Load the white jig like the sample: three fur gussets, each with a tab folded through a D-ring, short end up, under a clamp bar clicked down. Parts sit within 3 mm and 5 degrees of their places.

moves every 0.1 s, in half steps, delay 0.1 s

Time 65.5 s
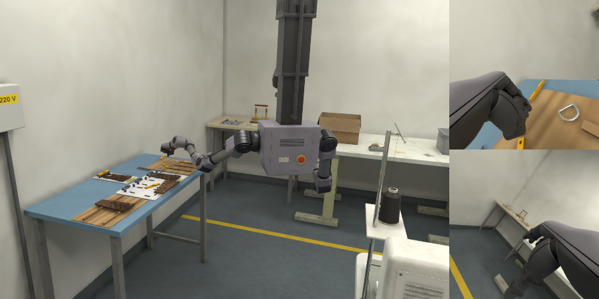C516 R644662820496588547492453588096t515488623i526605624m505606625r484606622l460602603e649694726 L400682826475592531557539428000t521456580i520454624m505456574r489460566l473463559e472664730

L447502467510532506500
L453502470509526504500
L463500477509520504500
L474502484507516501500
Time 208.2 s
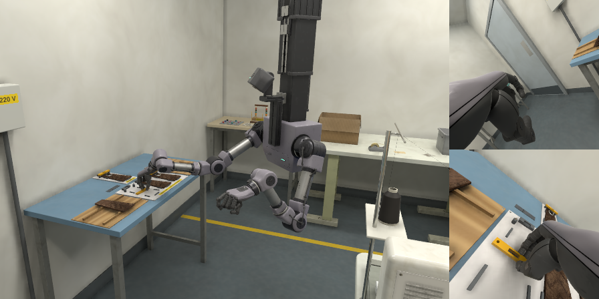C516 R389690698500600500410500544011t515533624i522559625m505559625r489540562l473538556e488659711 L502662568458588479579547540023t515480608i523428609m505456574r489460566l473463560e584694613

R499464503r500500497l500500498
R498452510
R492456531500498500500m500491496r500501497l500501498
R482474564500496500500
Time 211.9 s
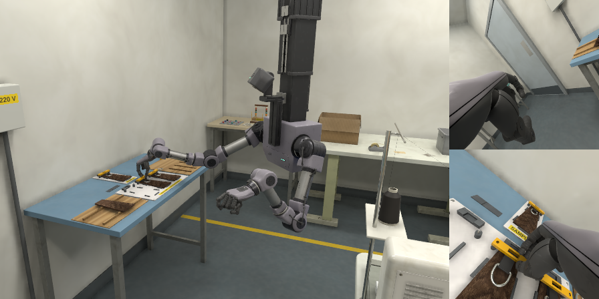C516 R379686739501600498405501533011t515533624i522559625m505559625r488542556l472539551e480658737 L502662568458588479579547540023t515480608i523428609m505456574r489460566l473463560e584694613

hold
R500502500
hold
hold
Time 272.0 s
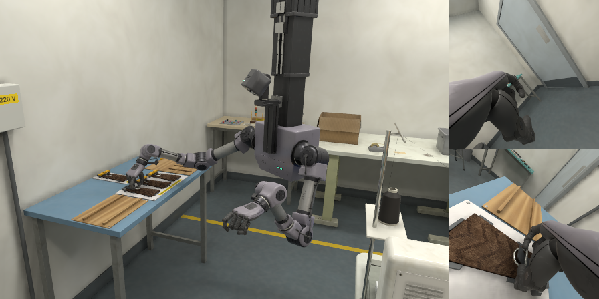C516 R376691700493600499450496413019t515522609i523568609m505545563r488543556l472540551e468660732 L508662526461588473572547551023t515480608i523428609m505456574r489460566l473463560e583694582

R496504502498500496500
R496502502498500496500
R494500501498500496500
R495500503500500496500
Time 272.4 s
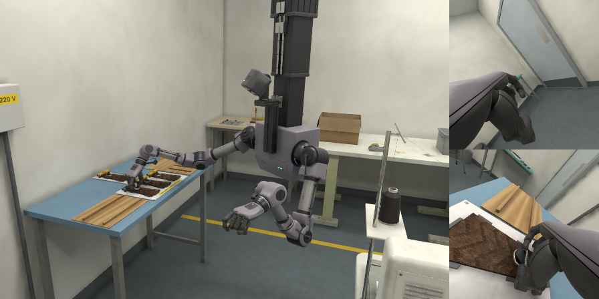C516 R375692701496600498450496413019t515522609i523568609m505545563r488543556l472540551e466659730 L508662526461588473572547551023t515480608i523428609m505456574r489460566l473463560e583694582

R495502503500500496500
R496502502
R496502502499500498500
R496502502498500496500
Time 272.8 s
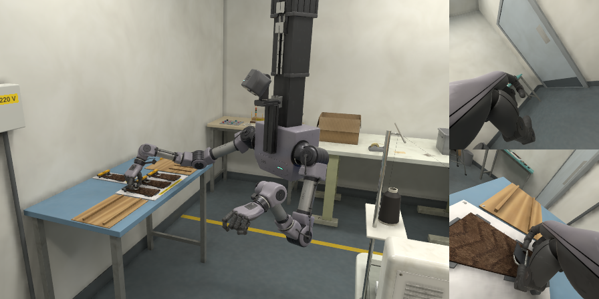C516 R374692701498600497450497413019t515522609i523568609m505545563r488543556l472540551e464657727 L508662526461588473572547551023t515480608i523428609m505456574r489460566l473463560e583694582

R496502500498500496500t502505498i500495498
R496500500
hold
hold
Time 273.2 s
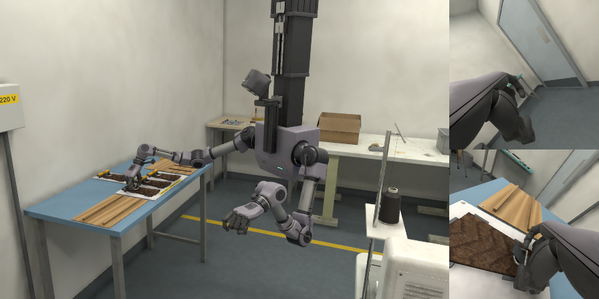C516 R373693701500600496450497413019t516522609i523568609m505545563r488543556l472540551e463655725 L508662526461588473572547551023t515480608i523428609m505456574r489460566l473463560e583694582

Rt501504499i500496499
Rt500501500i500499500
Rt500499500i500501500
hold
Rt500499500i500501500
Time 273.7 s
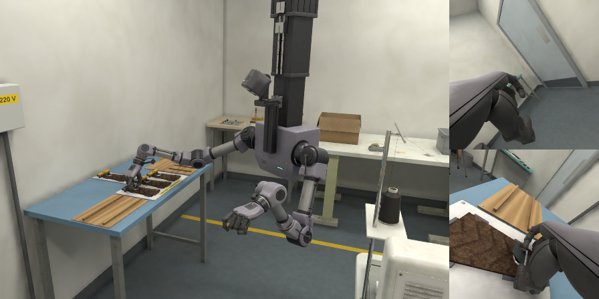C516 R373693701500600496450497413020t516522609i523569609m505545563r488543556l472540551e463655725 L508662526461588473572547551023t515480608i523428609m505456574r489460566l473463560e583694582

Rt500497500i500503500m500499503r500499502l500499502
Rt500494500i501507500m500499506r500499505l501498505
Rt500495499r500497506l501497506
Rm500500506r500498506l500498505
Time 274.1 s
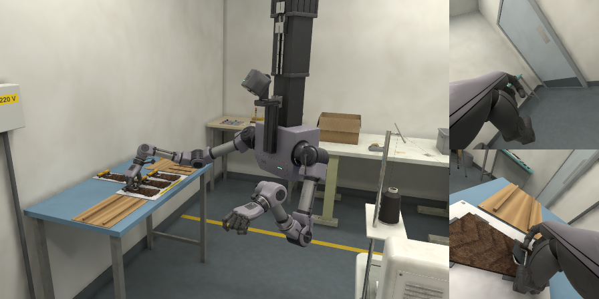C516 R373693701500600496450497413025t515519609i523572609m505544565r488542558l472539553e463655725 L508662526461588473572547551023t515480608i523428609m505456574r489460566l473463560e583694582

Rm500500506r500499505l500500504
R500498500l500500502
R502490499
R506480499r500500501l500500501
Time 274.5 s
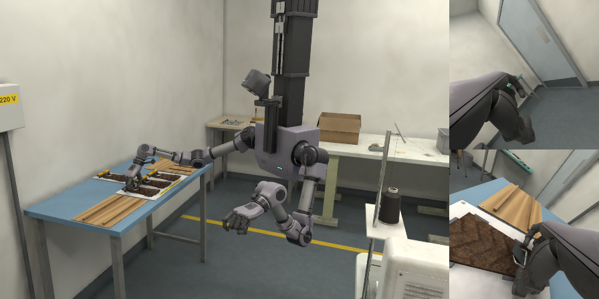C516 R373693701500600496450497413029t515516608i524576609m505544573r489540565l473538559e463655725 L508662526461588473572547551023t515480608i523428609m505456574r489460566l473463560e583694582

R521476493
R535476489502500504500
R533486490505502509500m500500501
R523496492507502514500
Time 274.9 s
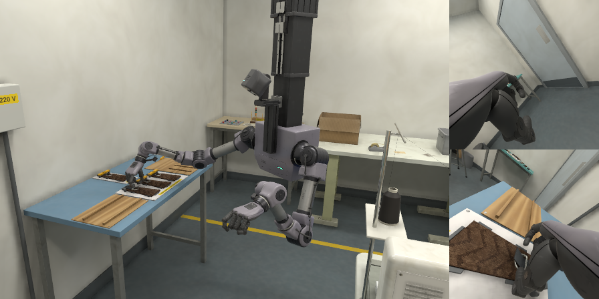C516 R377688700499600497450497413029t515516608i524576609m505544574r489540566l473538560e466658731 L508662526461588473572547551023t515480608i523428609m505456574r489460566l473463560e583694582

R515502494508502519500
R511504494508502519500
R512504496510502519500
R511504494510500519500
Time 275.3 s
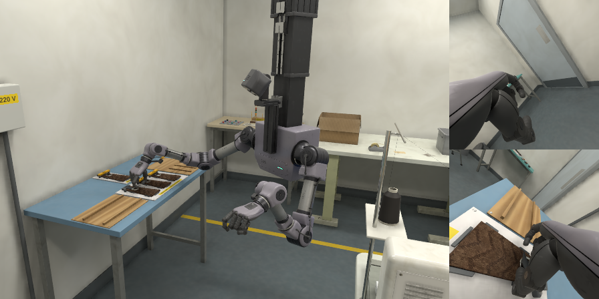C516 R381687698486599503449496414029t515516608i524576609m505544574r489540566l473538560e473663739 L508662526461588473572547551023t515480608i523428609m505456574r489460566l473463560e583694582

R511504494508500519500
R510504497507500517500
R508502498507500514500
R504502498506502511500
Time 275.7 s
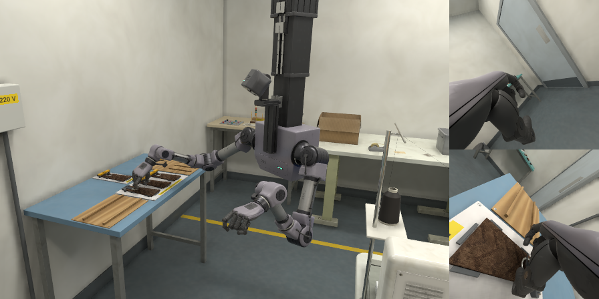C516 R383688698472596510449494414029t515516608i524576609m505544574r489540566l473538560e478666744 L508662526461588473572547551023t515480608i523428609m505456574r489460566l473463560e583694582

R502502499
hold
hold
hold
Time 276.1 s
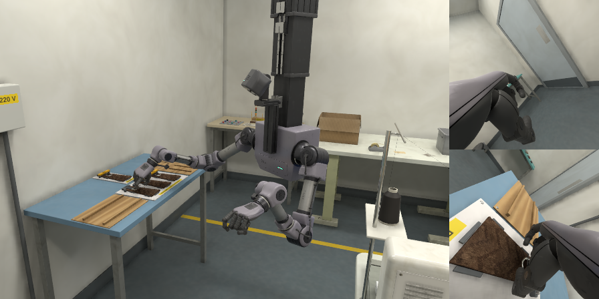C516 R383688698468594512449494414029t515516608i524576609m505544574r489540566l473538560e480667745 L508662526461588473572547551023t515480608i523428609m505456574r489460566l473463560e583694582

hold
Rt500503500i500497500
Rt500504500i500495500
hold
Rt500505500i500495500
Ri500495500
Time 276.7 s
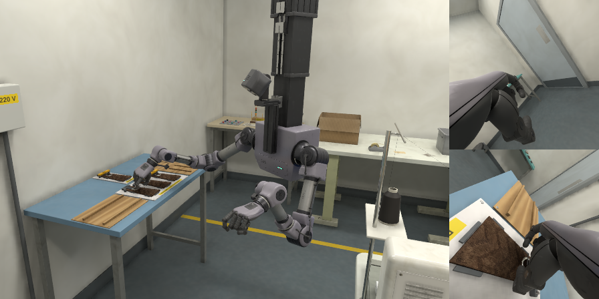C516 R383688698468594512449494414023t516520608i523572609m505544574r489540566l473538560e480667745 L508662526461588473572547551023t515480608i523428609m505456574r489460566l473463560e583694582

Rt500503500i500495500
Rt500503500i500495500
Ri500495500
Rt500502500i500495500
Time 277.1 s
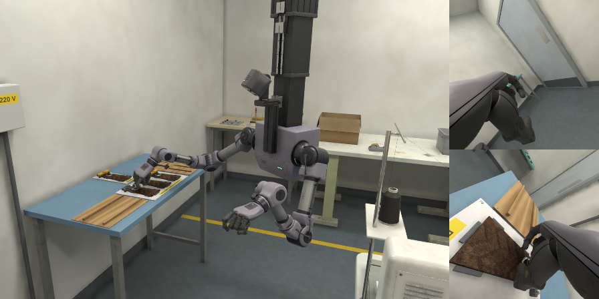C516 R383688698468594512449494414016t516524608i523565609m505544574r489540566l473538560e480667745 L508662526461588473572547551023t515480608i523428609m505456574r489460566l473463560e583694582

Rt500503500i500495500
Rt500503500i500495500
Rt500504500i500495500
Rt500504500i500495500
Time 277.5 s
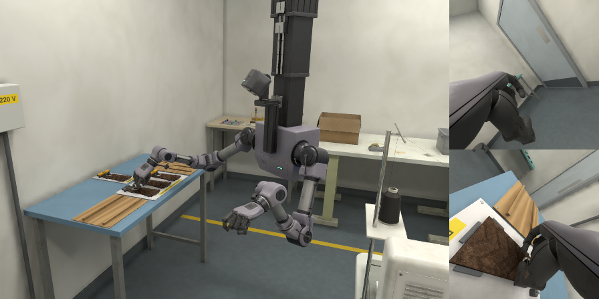C516 R383688698468594512449494414009t516527608i522559609m505544574r489540566l473538560e480667745 L508662526461588473572547551023t515480608i523428609m505456574r489460566l473463560e583694582

Rt500504500i500495500
Rt500504500i500495500
Rt500504500i500495500
Rt500504500i500496500
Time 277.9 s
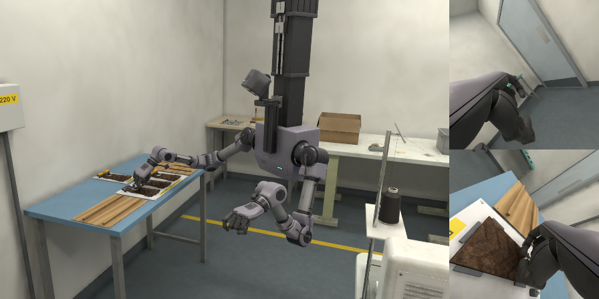C516 R383688698468594512449494414001t516532608i521553609m505544574r489540566l473538560e480667745 L508662526461588473572547551023t515480608i523428609m505456574r489460566l473463560e583694582

Rt500505500
Rt500505500
Rt500505500
R494500501t500505500
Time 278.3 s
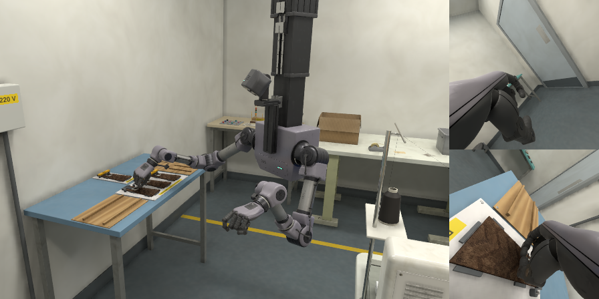C516 R383688698468594512449494414000t516537609i521550610m505544574r489540566l473538560e480667745 L508662526461588473572547551023t515480608i523428609m505456574r489460566l473463560e583694582

R483502507t500505500
R475498509t500501499i500498499
R473490509t501502498i500496498m500500498r500501498l500500498
R475488509m500500497r500500497
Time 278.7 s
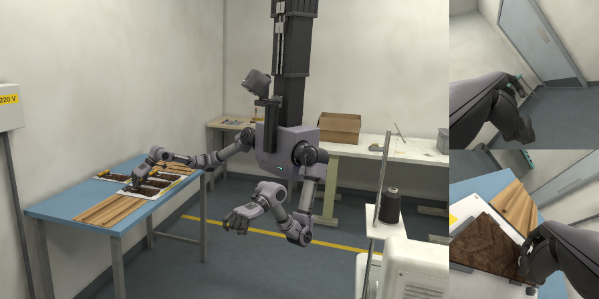C516 R379688699468594512449494414000t515540609i521551610m505544574r489540566l473538560e478667743 L508662526461588473572547551023t515480608i523428609m505456574r489460566l473463560e583694582

R475494509i500497498m500500497r500500497l500500497
R473498509t500503499m500500497r500500497
R472500510m500500497l500500498
R472504510r500501498l500501498
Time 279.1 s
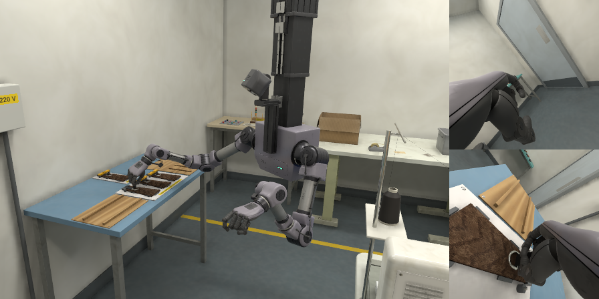C516 R374687701468594512449494414000t515540608i521549609m505544570r489540562l473538557e474665739 L508662526461588473572547551023t515480608i523428609m505456574r489460566l473463560e583694582

R473508509m500500498
R476512510
R478514509
R483514507
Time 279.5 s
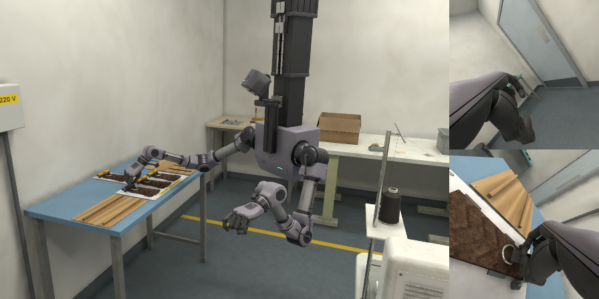C516 R368689703468594512449494414000t515540608i521549609m505544568r488541561l473539555e471664734 L508662526461588473572547551023t515480608i523428609m505456574r489460566l473463560e583694582

R493510504t501502499i500498499
R500494500
R504474500
R504462498t500502499
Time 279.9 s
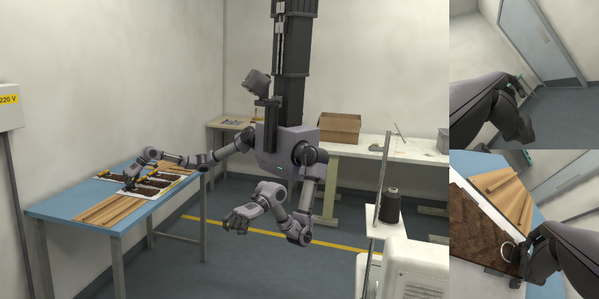C516 R367690704468594512449494414000t515540608i521550609m505544568r488541561l473539555e470663732 L508662526461588473572547551023t515480608i523428609m505456574r489460566l473463560e583694582

R502466499i500499499
R502478499
hold
R500498500
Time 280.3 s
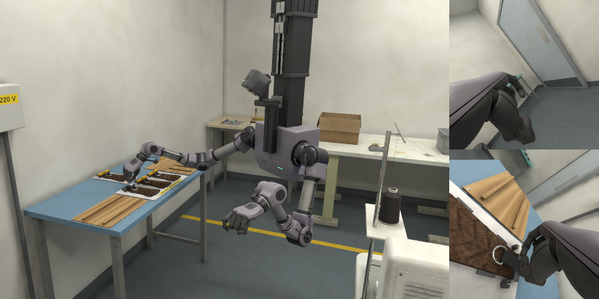C516 R367683704468594512449494414000t515540608i521550609m505544568r488541561l473539555e469661733 L508662526461588473572547551023t515480608i523428609m505456574r489460566l473463560e583694582

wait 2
Rt502502500i500502501m500499501
Rt521512501i501518510m500496515r500498506l500499501
Rt538526495i506562509m500521547r500503532l501498514
Rt542540483i508583490m500573553r498540558l497517543
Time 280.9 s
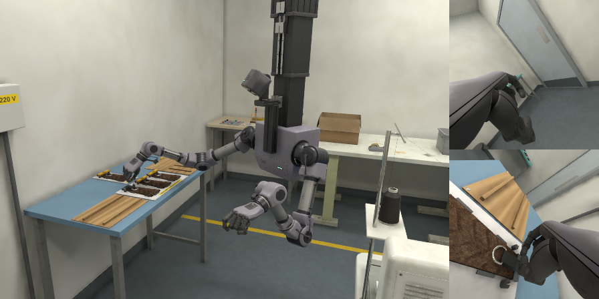C516 R367683704468594512449494414000t520542610i521555613m505542572r489540562l473538555e469661733 L508662526461588473572547551023t515480608i523428609m505456574r489460566l473463560e583694582

Rt526547471i507564482m500605521r492594538l488561543
Rt502541470m500585491r491599503l483580518
Ri501509492r494565478l486566489
Rt494508493i500500501m500508493r498518489
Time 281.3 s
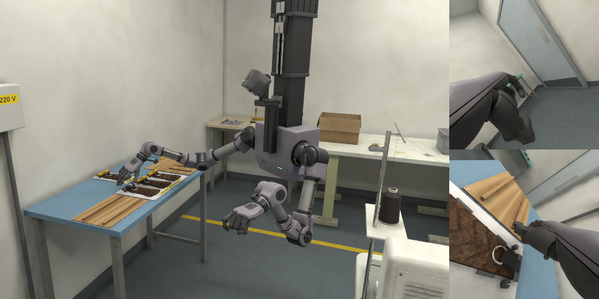C516 R367683704468594512449494414030t565592583i529636605m505638616r482622615l463590604e469661733 L508662526461588473572547551023t515480608i523428609m505456574r489460566l473463560e583694582

Rt497494505i497478517m500478512r500496503l498507494
Rt495479511i494445527m500428513r504457520l504480512
Rt484466511i492424520m500407484r508414502l513439511
Rt472456503i494437506m500425457r507412464l516425483
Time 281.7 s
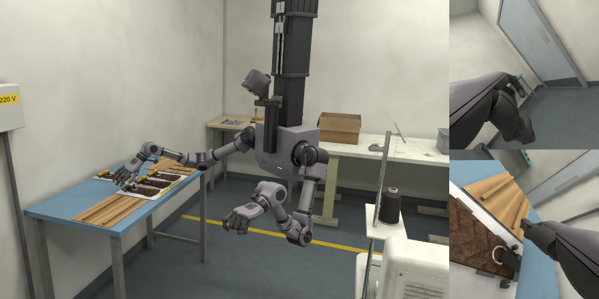C516 R367683704468594512449494414008t555594581i527615620m505618623r482628611l457615592e469661733 L508662526461588473572547551023t515480608i523428609m505456574r489460566l473463560e583694582

Rt472462498m500466458r504444450l511444461
Rt480475494l504477462
Rt490489495i500495499m500498493
Rt496496497i500496499m500500494r500500494l500499494
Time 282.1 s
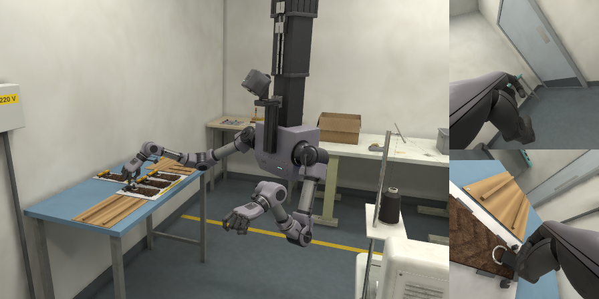C516 R367683704468594512449494414000t525548584i521553626m505544580r489540572l473539566e469661733 L508662526461588473572547551023t515480608i523428609m505456574r489460566l473463560e583694582

R499498507500502500500t498498498i500496499l500500498
R498496522497508499500t499499499i500496499
R495492539493518499500l500500499
R492488554491524500500
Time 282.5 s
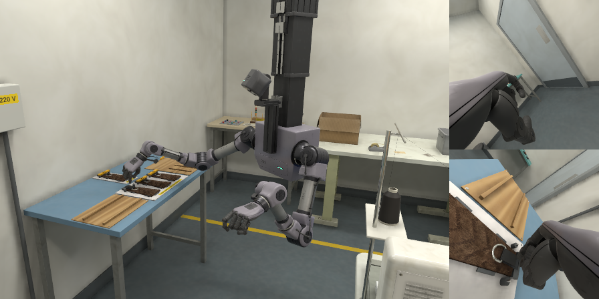C516 R367682706469594512447493416000t521544580i521549625m505544574r489540567l473538560e469661734 L508662526461588473572547551023t515480608i523428609m505456574r489460566l473463560e583694582

R491486565488528499500
R491484573487534500500
R491482577486536503500
R492484574486534503500
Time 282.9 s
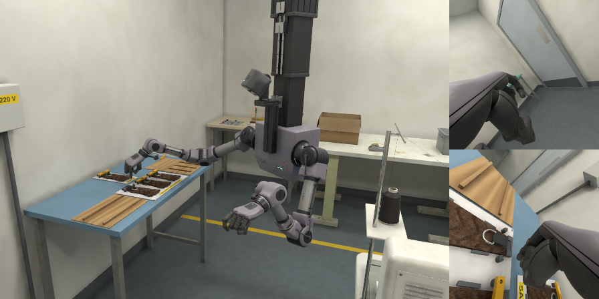C516 R365679719472595511430487430000t521544580i520547625m505544574r489540566l473538559e472657744 L508662526461588473572547550023t515480608i523428609m505456574r489460566l473463560e583694582

R491484577488534502500
R490484575488536504500
R490484575488536506500
R492484576488536506500
